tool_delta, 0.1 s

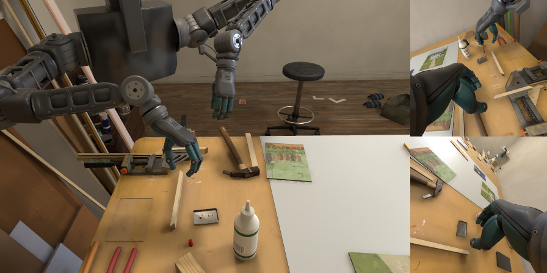R -77 466 543, -3 97 -25, 95 -4 -30, 40, tips 15 20 124, 21 75 125, 4 75 125, -12 76 122. L 16 443 798, -25 96 10, -13 -13 98, 42, tips 15 -18 124, 21 -75 125, 4 -75 125, -12 -76 122. Camera 1520, -2 56 82, 100 4 0

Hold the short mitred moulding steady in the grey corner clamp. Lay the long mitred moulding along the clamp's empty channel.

R505484531497496484502t500498500i500501500m500500500r500500500 L528489537497506507499t500500500i500500500m500500500r500500500
